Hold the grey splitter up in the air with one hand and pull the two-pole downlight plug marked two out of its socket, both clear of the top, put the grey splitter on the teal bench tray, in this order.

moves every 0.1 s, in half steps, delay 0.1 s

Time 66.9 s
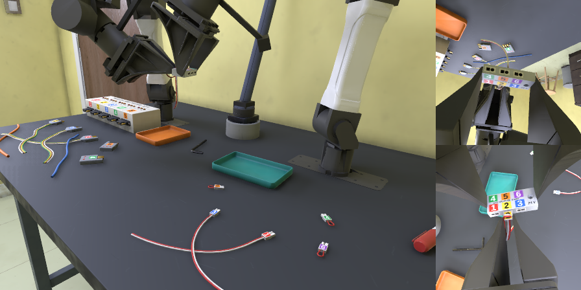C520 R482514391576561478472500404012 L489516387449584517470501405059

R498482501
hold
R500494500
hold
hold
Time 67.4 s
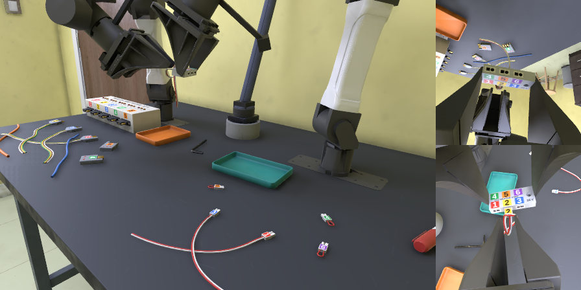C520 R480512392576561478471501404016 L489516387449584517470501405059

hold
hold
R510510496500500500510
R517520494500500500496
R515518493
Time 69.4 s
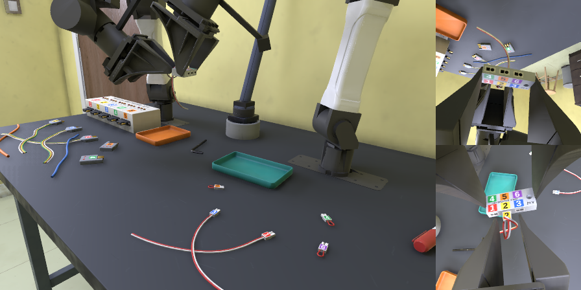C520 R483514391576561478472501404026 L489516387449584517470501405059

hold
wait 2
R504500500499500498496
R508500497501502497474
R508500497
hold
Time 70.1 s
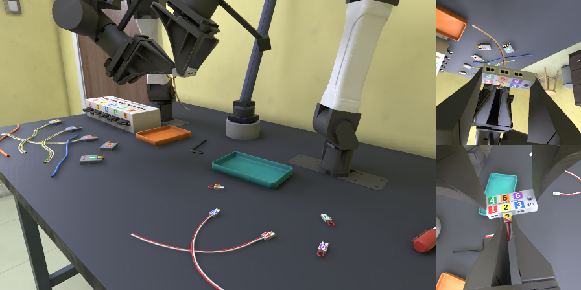C520 R483514391577560478471501404009 L490516387449585516470500405059

hold
R502498499 L494498502
R499500498 L507502500500500496500
R494504499499502503500 L522508498498500489500
R490506499500502504500 L536512496498498482500
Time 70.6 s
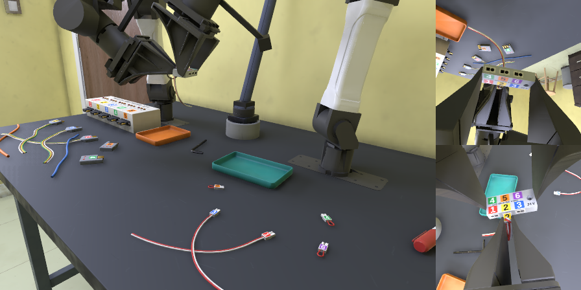C520 R483514391577560477471502404009 L490517387450585516470500405059

R488506500502502506500 L548516498498498478500
R482508502 L558520498497498473500
R476508503503504508500 L567522498498496471500
R468508506 L576524497497496466500
R468508506504504507500 L573520499498498468500
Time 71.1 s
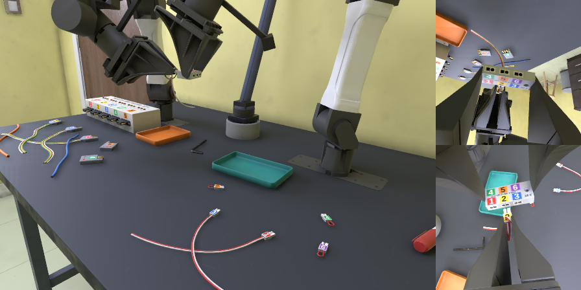C520 R481515391575562477469502405009 L495518386456589514471501404059

R479504504 L542510499499498479500
hold
hold
L502500499500500500500
hold
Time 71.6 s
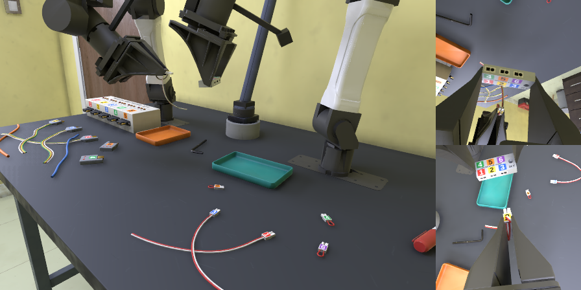C520 R477516392574564477468502405009 L502520386466593514473504404059

hold
hold
hold
hold
R491518501501498509500 L510516501498490501500
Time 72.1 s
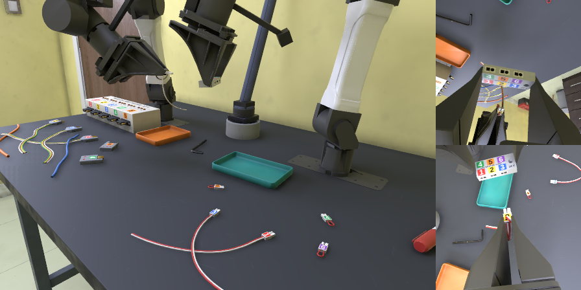C520 R477516392574564477468502405009 L502520386466593514473504404059

R483536504502498515500 L519532504498478501500
R474554504504496521500 L529546505498468501500
R471564507506496525500 L532552506498462501500
R467572507507494526500 L537558505497460502500
R467574507508494528500 L538560507496458500500
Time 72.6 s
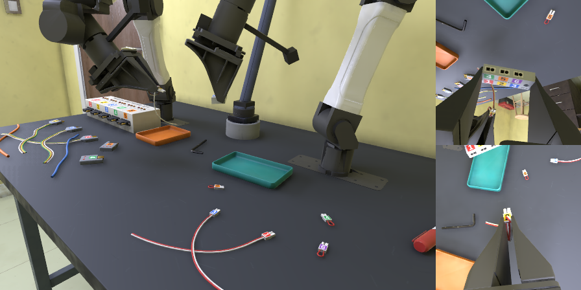C520 R473526393564574480470501405009 L507529387464593505493503400059

R467578504507494529500 L538560507496458500500
R473580503507494529500 L539558509497458502500
R481584500506496525500 L539558509497458502500
R490584499505496523500 L539560506497458502500
R503580498505496518500 L537562505498460501500
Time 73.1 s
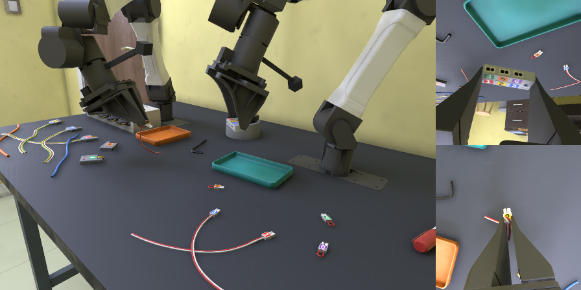C520 R467544393548587487474500403009 L516543389464593490527500404059

R512572497505498516500 L535562506498460501500
R515564498503498512500 L529560505497462502500
R515554498501498509500 L523558502497464502500
R513548499502498506500 L517556501498470501500
R512538497502500506500 L513552501498476501500
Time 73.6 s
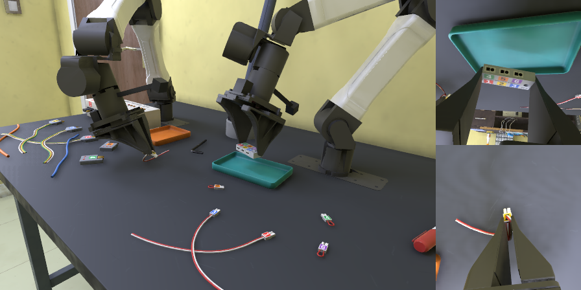C520 R469559393538592490476499403009 L523557390468592478554499416059

R511530498 L507544500498484501500
R509524499 L503538501498490501500
R504516500 L500522500500494500500
hold
hold
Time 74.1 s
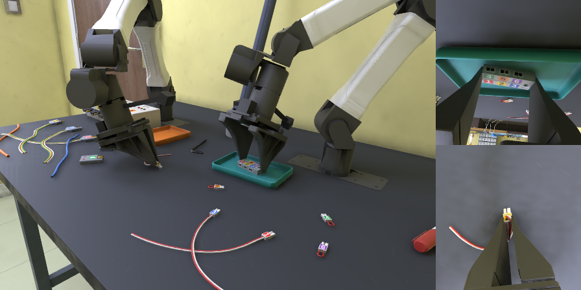C520 R471564392537593491476500403009 L524565390470592474563498422059

R500506500500500500521 L500502500500500500513
hold
R500506500501500502500
hold
hold
L500502500
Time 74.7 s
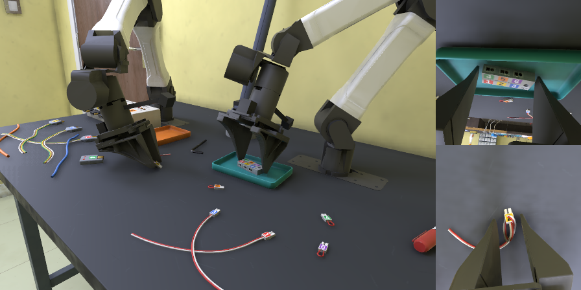C520 R471565393537593491477500403030 L525565390470592474563498422072

R497498499 L500498500
R494480499 L502482503
R491460501 L506460506
R488436503 L511436510
R483420504 L515422512
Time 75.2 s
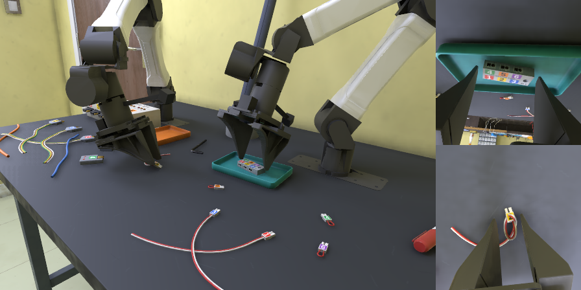C520 R471562392537593491476500403030 L525562391470592474562498422072

R483418504 L515420512
R486428504 L514428510
R490454504 L509454506
L504478502
R498492501
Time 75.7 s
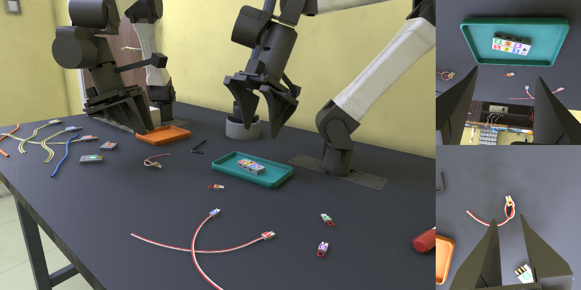C520 R467546393536593491476500403030 L528546393470592474562498422072

hold
hold
hold
hold
hold
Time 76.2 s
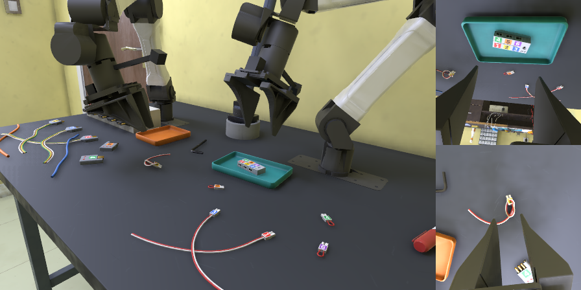C520 R467545393536593491476500403030 L528545393470592474562498422072

hold
hold
hold
hold
hold
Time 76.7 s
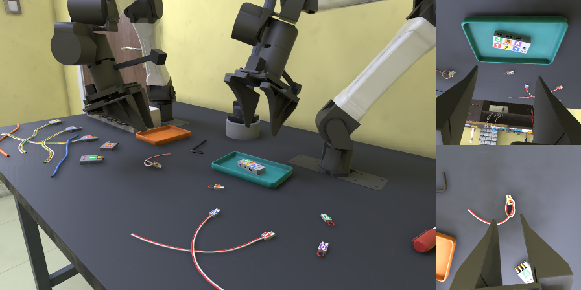C520 R467545393536593491476500403030 L528545393470592474562498422072

hold
hold
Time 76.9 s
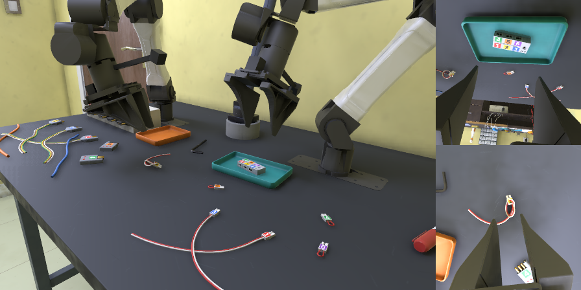C520 R467545393536593491476500403030 L528545393470592474562498422072

hold
hold
hold
hold
hold
hold
hold
hold
hold
hold
hold
hold
hold
hold
hold
hold
hold
hold
hold
hold
hold
hold
hold
hold
hold
hold
hold
hold
hold
hold
hold
hold
hold
hold
hold
hold
hold
hold
hold
hold
hold
hold
hold
L502500499
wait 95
done
